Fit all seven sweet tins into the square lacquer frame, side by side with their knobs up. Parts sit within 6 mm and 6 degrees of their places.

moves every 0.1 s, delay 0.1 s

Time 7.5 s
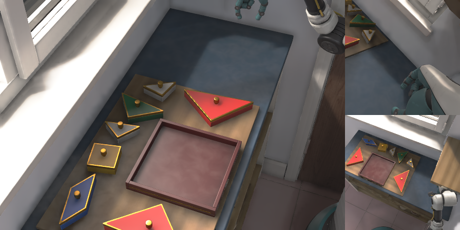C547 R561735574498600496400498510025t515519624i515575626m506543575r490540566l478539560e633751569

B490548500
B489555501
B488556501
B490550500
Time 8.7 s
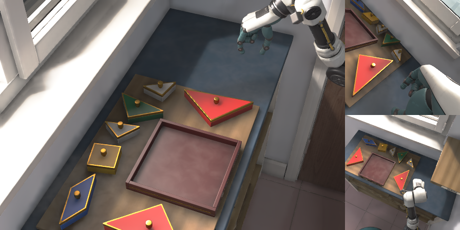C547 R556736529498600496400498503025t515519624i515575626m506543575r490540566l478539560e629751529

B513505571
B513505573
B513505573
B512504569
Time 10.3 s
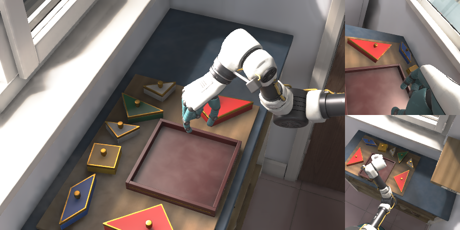C547 R517735458500600496408498462025t515519624i515575626m506543575r490540566l478539560e583751488

R502480500500500501500e504483497
R503474500e505476496
R503473499e503475493
R501472499e502474492
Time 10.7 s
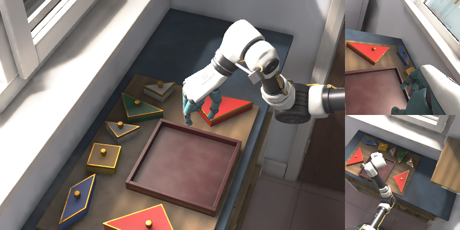C547 R518728459499600496408497462025t515519624i515575626m506543575r490540566l478539560e584744487

R500473499e502474493
R501476499e504476495
R501476499e504476496
R501477499e504476497
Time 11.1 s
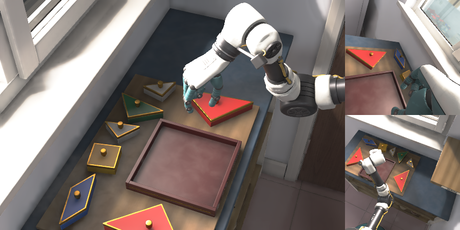C547 R518717459499600496408498462025t515519624i515575626m506543575r490540566l478539560e585733483

R501478499e505477498
R501478499e504477498
R501477499e504477498
R501478499e503477498
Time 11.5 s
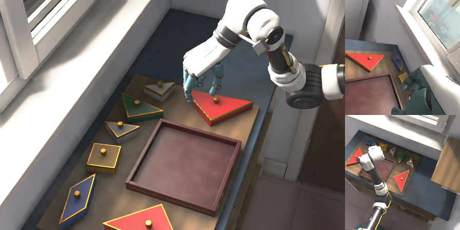C547 R518708458499600496408498462025t515519624i515575626m506543575r490540566l478539560e586723481

R501479499e503478499
R501480499e503478499
R501483499e505480500
R501489499e505485501
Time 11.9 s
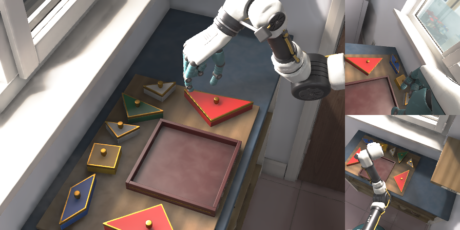C547 R518699458499600496408498462025t515519624i515575626m506543575r490540566l478539560e588714480

R501496499500500499500
hold
hold
hold
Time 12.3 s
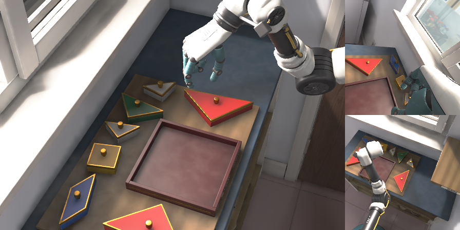C547 R517698458500600496408499462025t515519624i515575626m506543575r490540566l478539560e589710479

hold
R504502504499500500500
R504511510497500499500
R505523519494500498500
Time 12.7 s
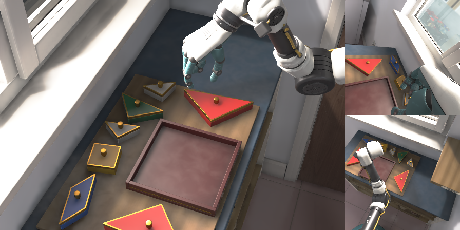C547 R518698459500600495408499462025t515519624i515575626m506543575r490540566l478539560e589711481

R507532527491500496500
R510536532489500495500
R511537534488500495500
R511536533488500495500
